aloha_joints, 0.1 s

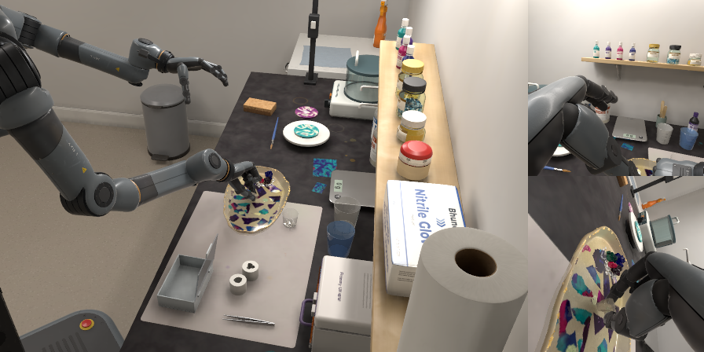R joints 13 12 -28 65 -20 -25 7, 636 -179 38, 39 -35 -85, 80 59 12, 2, tips 16 33 123, 25 59 125, 6 45 63, -14 43 56. L joints 34 51 -59 91 -20 8 121, 608 23 292, 7 -78 -62, -90 23 -38, 96, tips 17 13 122, 29 -106 123, 6 -107 125, -18 -107 121. Torso joints 787. Camera -54 -1220 1004, 46 66 -59, 82 -57 1
[0.594, 0.884, -1.023, 1.585, -0.341, 0.140, 2.108, 1.00, 0.017, 0.013, 0.122, 0.029, -0.106, 0.123, 0.006, -0.107, 0.125, -0.018, -0.107, 0.121, 0.222, 0.207, -0.488, 1.143, -0.358, -0.437, 0.116, 0.03, 0.016, 0.033, 0.123, 0.025, 0.059, 0.125, 0.006, 0.045, 0.063, -0.014, 0.043, 0.056, 0.787]

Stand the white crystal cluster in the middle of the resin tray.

[0.594, 0.884, -1.023, 1.585, -0.341, 0.140, 2.108, 1.00, 0.017, 0.013, 0.122, 0.029, -0.106, 0.124, 0.006, -0.107, 0.125, -0.018, -0.107, 0.121, 0.220, 0.205, -0.485, 1.136, -0.364, -0.429, 0.119, 0.00, 0.019, 0.043, 0.120, 0.024, 0.049, 0.121, 0.006, 0.045, 0.063, -0.013, 0.043, 0.056, 0.787]
